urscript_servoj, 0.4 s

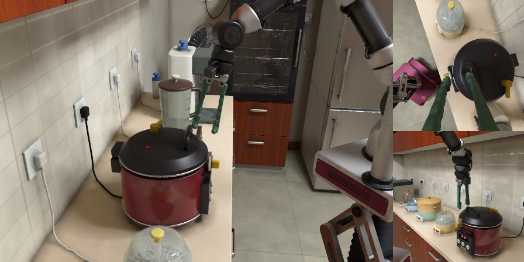R joints -32 31 38 100 -16 43 -68, 293 498 313, -4 25 -97, 62 77 17, 40. Torso joints 319. Camera -568 985 760, 80 -42 -43, -46 -89 2
servoj([-0.5557, 0.5358, 0.6618, 1.7528, -0.2813, 0.7490, -1.1804])
rq_move(147)
set_torso([0.319])

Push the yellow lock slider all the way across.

servoj([-0.5479, 0.5239, 0.6829, 2.0069, -0.2812, 0.4723, -1.1765])
